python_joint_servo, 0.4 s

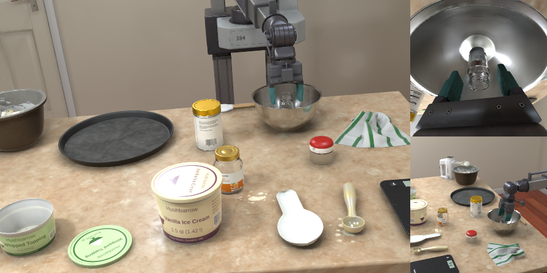R joints -5 121 128 0 -80 1, 729 58 90, 18 2 -98, -6 100 1, 70. Torso joints 710. Camera 2207 -130 715, -90 -4 -44, 0 100 -9
arm.servo_j([-0.085, 0.121, 0.128, 0.004, -1.390, 0.021])
arm.gripper.move(0.070)
torso.move(0.710)

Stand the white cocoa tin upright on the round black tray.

arm.servo_j([-0.084, 0.120, 0.127, 0.005, -1.381, 0.021])
torso.move(0.759)
